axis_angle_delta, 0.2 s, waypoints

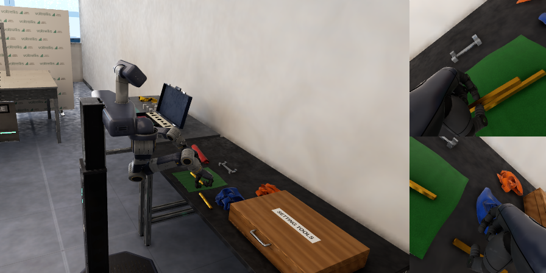R 430 -180 904, 0 0 -100, 100 -2 0, 13, tips 17 27 106, 17 67 108, 6 43 74, -10 41 66, -22 39 59. L 470 78 914, 0 -11 -99, -100 -2 0, 2, tips 19 -33 107, 20 -57 108, 6 -45 63, -10 -43 56, -22 -42 51. Base. Camera -312 -1577 1799, 43 83 -35, 90 -43 8

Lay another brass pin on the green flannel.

right position: -0.4 -2.6 -0.9; rotation: 0.02 0.29 -0.96 0.4; gripper: 1.3; thumb: 0.0 0.0 0.0; index: 0.0 0.0 0.0; middle: 0.0 0.0 -0.1; ring: 0.0 0.0 0.0; little: 0.0 0.0 0.0
left position: -0.1 -2.9 -1.2; rotation: -0.93 0.00 0.38 1.2; gripper: 0.0; thumb: 0.1 -0.5 -0.3; index: 0.1 0.7 -0.4; middle: 0.0 0.0 0.0; ring: 0.0 0.0 0.0; little: 0.0 0.0 0.0
base: 0.0 0.0 0.0
